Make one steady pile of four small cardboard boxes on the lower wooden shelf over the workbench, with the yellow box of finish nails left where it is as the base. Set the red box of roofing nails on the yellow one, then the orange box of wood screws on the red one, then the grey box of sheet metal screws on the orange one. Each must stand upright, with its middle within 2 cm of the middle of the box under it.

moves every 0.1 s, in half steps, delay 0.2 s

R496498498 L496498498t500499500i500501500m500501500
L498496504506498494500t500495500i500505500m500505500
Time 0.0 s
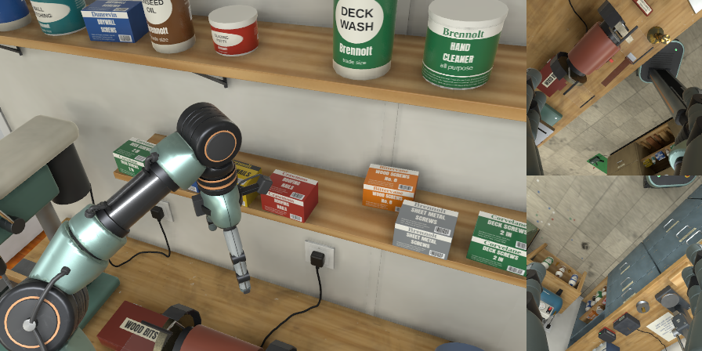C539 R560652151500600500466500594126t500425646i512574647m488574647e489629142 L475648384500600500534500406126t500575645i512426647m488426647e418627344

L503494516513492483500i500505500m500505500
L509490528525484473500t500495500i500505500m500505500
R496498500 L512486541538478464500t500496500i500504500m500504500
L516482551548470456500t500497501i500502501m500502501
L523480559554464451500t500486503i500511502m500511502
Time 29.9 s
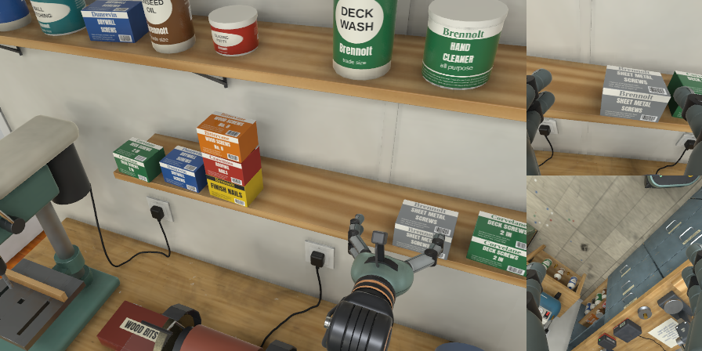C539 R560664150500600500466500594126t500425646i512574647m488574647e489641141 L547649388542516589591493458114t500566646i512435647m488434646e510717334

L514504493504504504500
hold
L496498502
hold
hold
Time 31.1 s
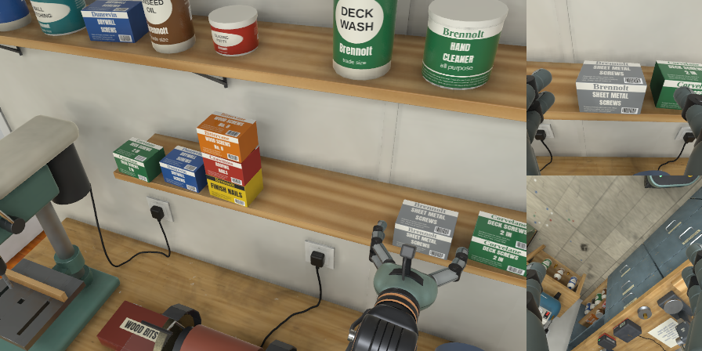C539 R560664150500600500466500594126t500425646i512574647m488574647e489641141 L553651385544516588589500455114t500566646i512435647m488434646e512719328

L507518530
L512528539498498502500t500501500
L514532545498498500500
L516530543498500500500
L514530541
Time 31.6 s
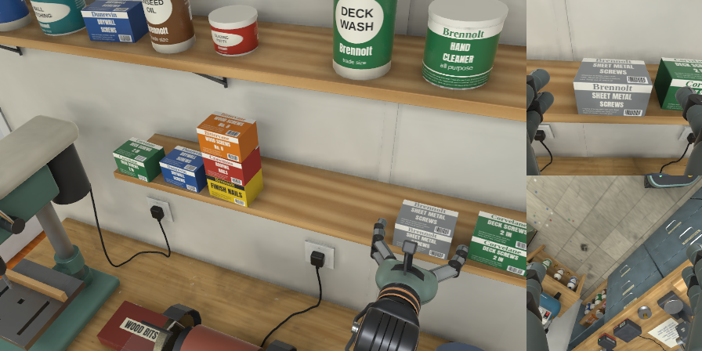C539 R560664150500600500466500594126t500425646i512574647m488574647e489641141 L555655390543517589590501456118t500568645i512433646m488433646e510721332

L514524535498500500500
L512522531
L509518528498500500500
L509518522
L503508514
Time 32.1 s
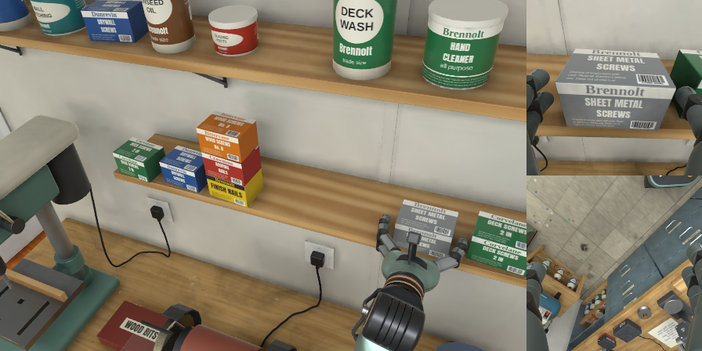C539 R560664150500600500466500594126t500425646i512574647m488574647e489641141 L560662400543519588590500456118t500568645i512433646m488433646e506724338

hold
hold
Lt500495500i500505500m500505500
Lt500487500i500512500m500513500
Li500512500
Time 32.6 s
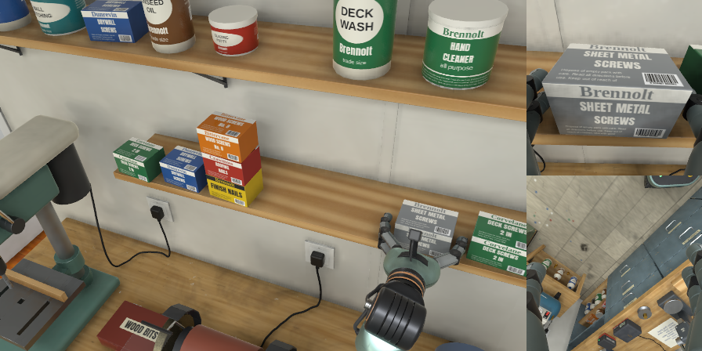C539 R560664150500600500466500594126t500425646i512574647m488574647e489641141 L561665403543520588590500456118t500568645i512433646m488433646e505725340

Lt500492500i500511500m500511500
Lt500507500i500505500m500501500
Lt500499502i500505501m500506501
Lt500482502i500514501m500516501
Lt500466500i500525500m500526500
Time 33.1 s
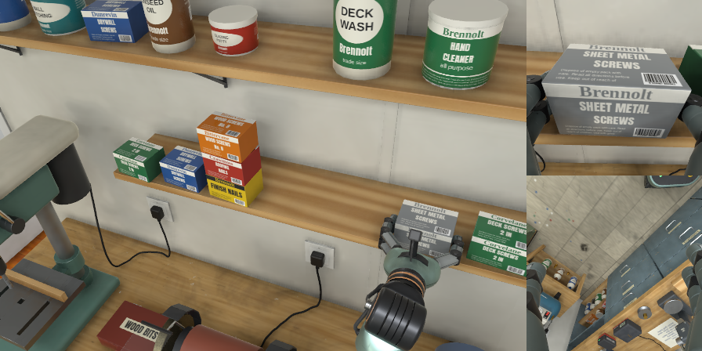C539 R560664150500600500466500594126t500425646i512574647m488574647e489641141 L561665403543520588590500456098t500560646i512445646m488445646e505725340

Lt500465499i500528499m500528499
Lt500463497i500532497m500533497
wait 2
Li500533497
L496496500
L496478500
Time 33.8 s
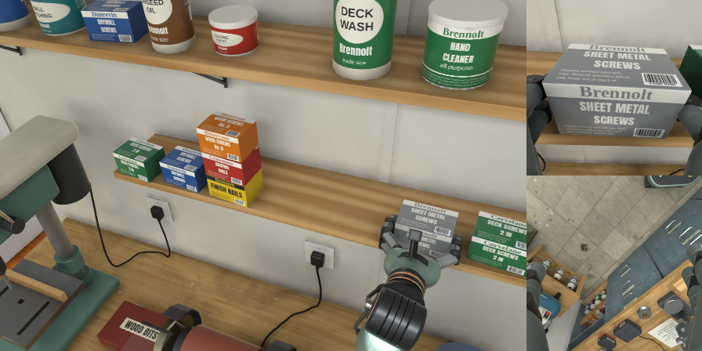C539 R560664150500600500466500594126t500425646i512574647m488574647e489641141 L561665403543520588590500456094t500557646i512446647m488446647e505725340

L496454500
L494426498
L488408499
L472404507
L455416518502502500500
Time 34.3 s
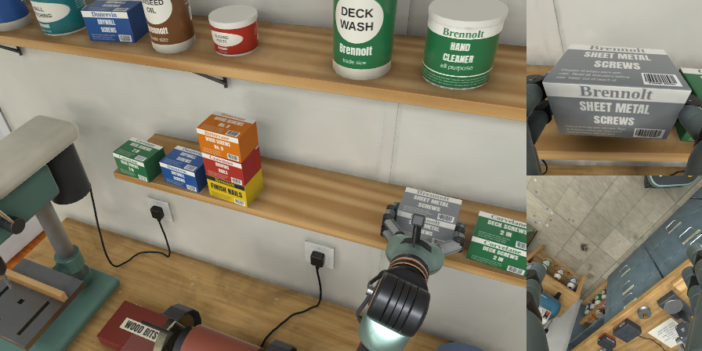C539 R560664151500600500466500594126t500425646i512574647m488574647e489641141 L562655404543520588590500456094t500557646i512447647m488446647e507718339

L435434531
L422448540502502498500
L414452542
L414454542500502498500
L416454540500504500500
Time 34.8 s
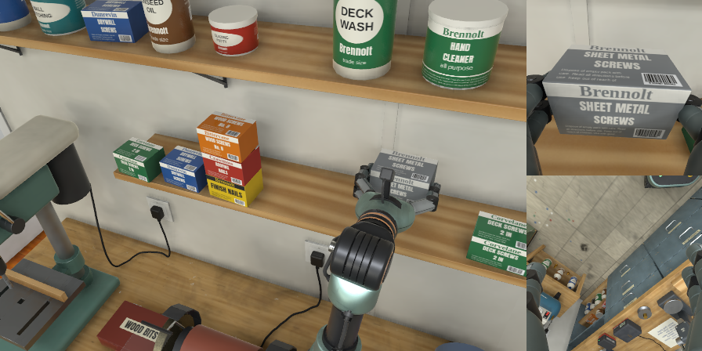C539 R560664151500600500466500594126t500425646i512574647m488574647e489642141 L547636410544519588589500455094t500557646i512447647m488446647e504702346

L414454538
L414454538
L412454540500502498500
L412456542
L408458542502502500500
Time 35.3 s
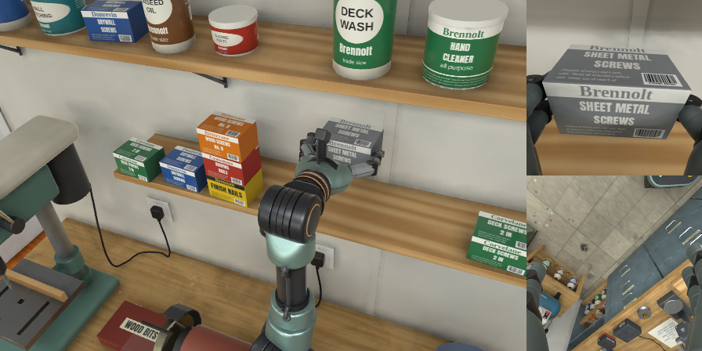C539 R560664151500600500466500594126t500425646i512574647m488574647e489641141 L525625422546519587588500453094t500557646i512447647m488446647e492693359

L404464543
L402472543
L406484539
L404490539
L408494536
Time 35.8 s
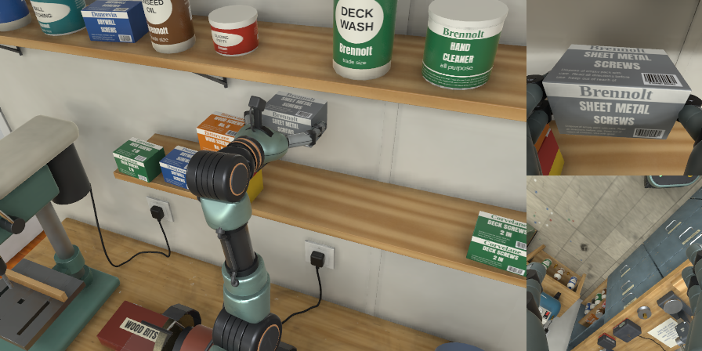C539 R560664151500600500466500594126t500425646i512574647m488574647e489641141 L501617434547519586588500452094t500557646i512447647m488446647e478684368

L408496536
L414496534
L419496530
L437496523
L455496514
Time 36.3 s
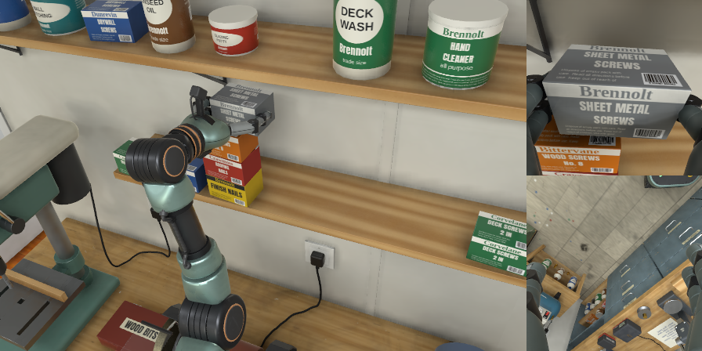C539 R560664151500600500466500594126t500425646i512574647m488574647e489641142 L475617445547519586588500452094t500557646i512447647m488446647e460681375

L476494505
hold
L500494494
hold
hold
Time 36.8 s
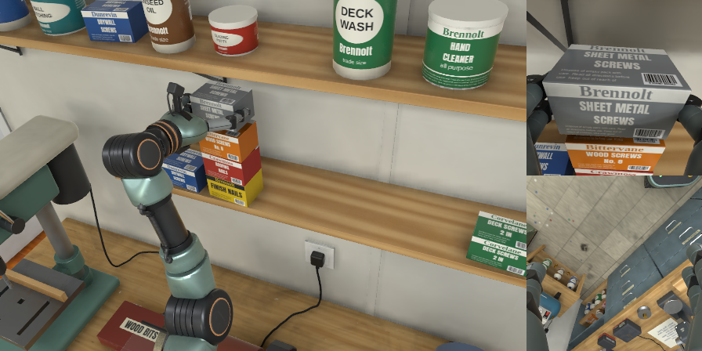C539 R560664151500600500466500594126t500425646i512574647m488574647e489641142 L469617448547519586588500452094t500557646i512447647m488446647e457680375

hold
L496494494
L498492490
hold
hold
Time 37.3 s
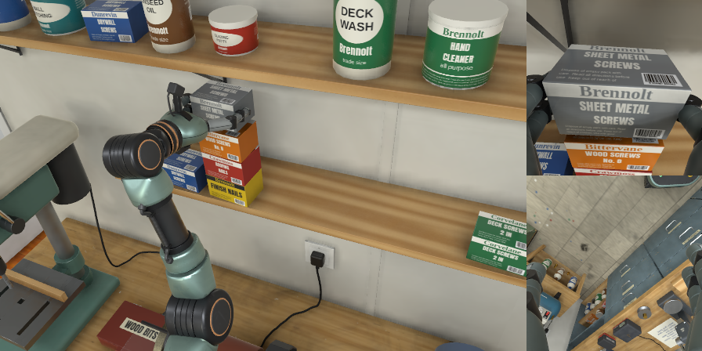C539 R560664151500600500466500594126t500425646i512574647m488574647e489641142 L469617448547519586588500452094t500557646i512447647m488446647e457680375

hold
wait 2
L496500496
L498504496
L498506496
L500506496500502500500
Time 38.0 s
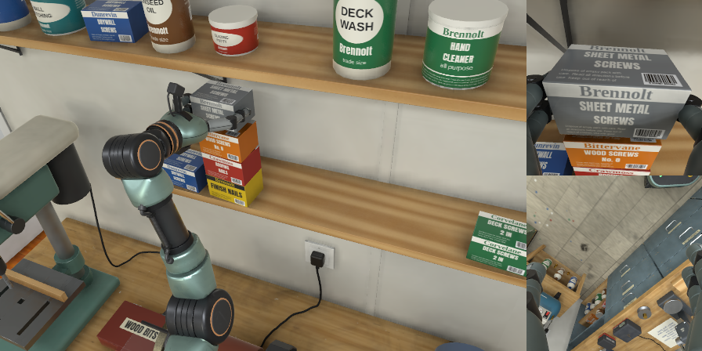C539 R560664151500600500466500594126t500425646i512574647m488574647e489641142 L469617447547519586588500452094t500557646i512447647m488446647e457681376

L498506496
L496504496
L498504496
L498504496
L498496496
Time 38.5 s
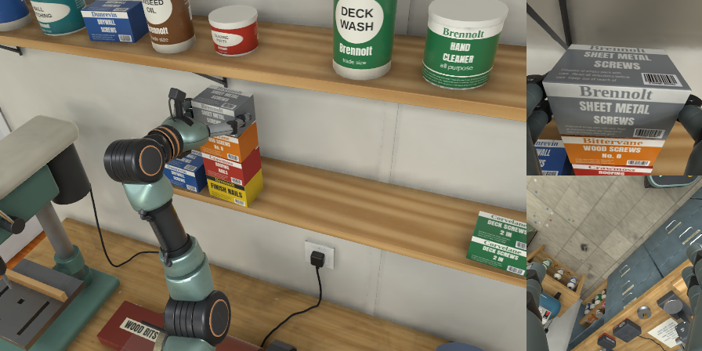C539 R560664151500600500466500594126t500425646i512574647m488574647e489641142 L470619448548519586587500451094t500557646i512447647m488446647e455683377

hold
hold
L498496496
hold
hold
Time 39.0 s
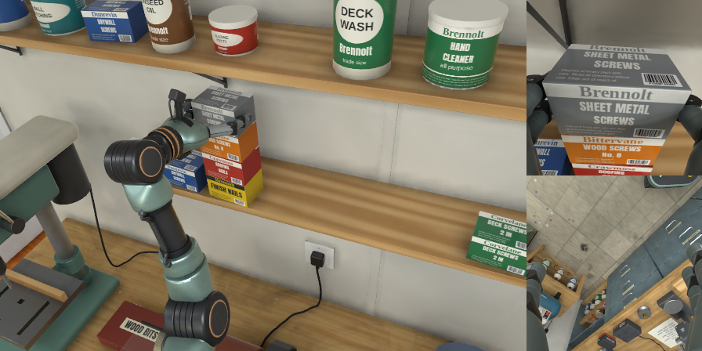C539 R560664151500600500466500594126t500425646i512574647m488574647e489641142 L470620448548519586587500451094t500557646i512447647m488446647e455684377

Lt500469498i500528498m500528498
Lt500487501i500512501m500512501
Lt500501500i500499500m500499500
L498496494t500502500i500498500m500498500
Lt500503500i500497500m500497500
Lt500503500i500497500m500497500
Lt500508500i500490500m500490500
Lt500506500i500492500m500492500
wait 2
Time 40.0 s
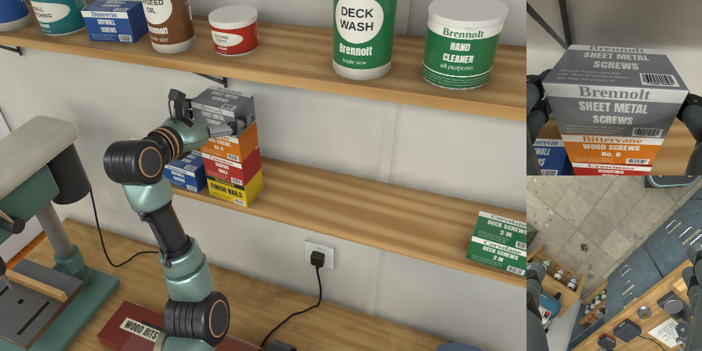C539 R560664151500600500466500594126t500425646i512574647m488574647e489641142 L470619447548519586587500451106t500563646i512440647m488440647e455684377

hold
Lt500499500
L498500500
hold
hold
hold
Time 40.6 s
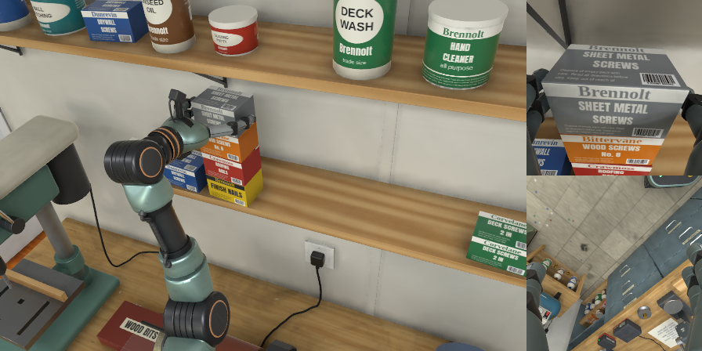C539 R560664151500600500466500594126t500425646i512574647m488574647e489641142 L470620447548519586587500451114t500566646i512435647m488435647e455684377

L487502481
L476506461500500498500
L463510442502500498500
L457512430502500498500
L454514424502500498500
